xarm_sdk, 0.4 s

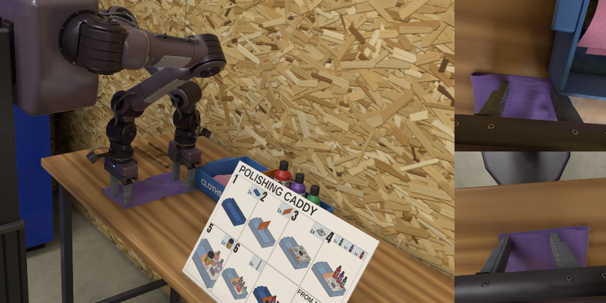R 263 -9 15, 0 0 -100, 4 100 0, 56. L 482 -19 15, 0 0 -100, -4 -100 0, 60. Base. Camera -593 -1331 846, 64 67 -39, 74 -66 8
right.set_servo_cartesian([262.5, -8.5, 14.8, 179.8, 0.2, 177.8])
right.set_gripper_position(435)
left.set_servo_cartesian([481.6, -19.4, 14.6, -179.9, 0.1, -2.2])
left.set_gripper_position(463)
base.move(0.0, 0.0, 0.0)

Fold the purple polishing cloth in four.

right.set_servo_cartesian([263.3, -10.1, 24.4, 179.9, 0.1, 177.1])
right.set_gripper_position(437)
left.set_servo_cartesian([481.0, -18.1, 23.8, -180.0, 0.2, -1.8])
left.set_gripper_position(465)
base.move(-0.1, -0.1, 0.0)
